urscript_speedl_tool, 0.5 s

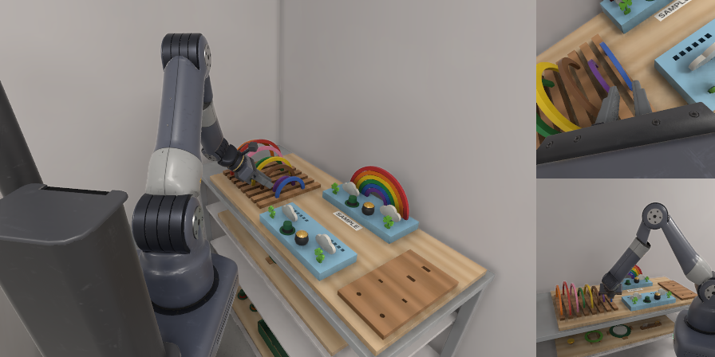R -6 544 942, 74 66 14, 19 0 -98, 22. Base. Camera 640, -1 49 87, 100 1 0

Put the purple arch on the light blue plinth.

speedl(in_tool([0.003, -0.054, 0.030, 0.46, 0.00, -0.41]), a=5)
rq_move(203)
set_base([0.000, 0.000, 0.000])
